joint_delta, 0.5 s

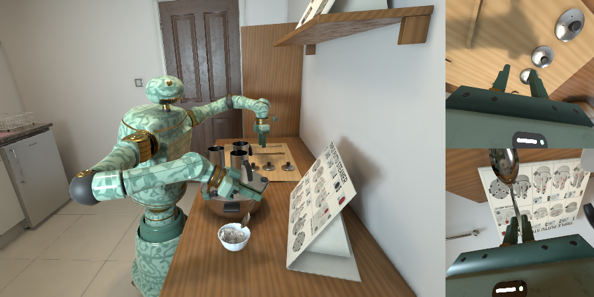R joints 99 84 -82 119 -131 45 24, 596 -364 1006, 84 21 -49, -24 97 0, 10. L joints 124 53 -105 100 -112 107 -140, 528 285 948, 0 0 -100, 48 -88 0, 40. Torso joints 217. Base. Camera 694 -1002 1388, -28 90 -33, 96 27 -6

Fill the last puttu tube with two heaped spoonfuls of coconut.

R480501492505474479527490 B500500500
